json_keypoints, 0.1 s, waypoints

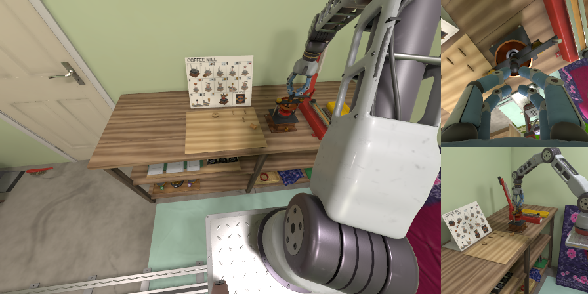R 806 -249 242, -1 0 -100, -50 -87 1, 12, tips 18 -13 147, 18 15 147, -18 13 147, -18 -13 147. Base. Head -6 54. Camera 195 183 672, 58 -6 -81, -10 -99 0
{"arm": {"points": [807.6, -248.5, 362.0, 814.4, -235.0, 241.9, 798.5, -262.7, 242.1], "thumb": [18.3, -12.8, 146.5], "index": [18.4, 15.1, 146.5], "middle": [-18.4, 13.2, 146.6], "ring": [-18.4, -13.5, 146.7]}, "base": [0.0, 0.0, 0.000], "head": [-0.101, 0.949]}

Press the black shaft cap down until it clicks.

{"arm": {"points": [806.7, -248.4, 361.6, 810.5, -240.1, 241.5, 800.6, -257.5, 241.7], "thumb": [18.2, -6.3, 146.5], "index": [18.4, 8.8, 146.5], "middle": [-18.4, 6.8, 146.6], "ring": [-18.4, -7.0, 146.7]}, "base": [0.0, 0.2, 0.001], "head": [-0.102, 0.948]}
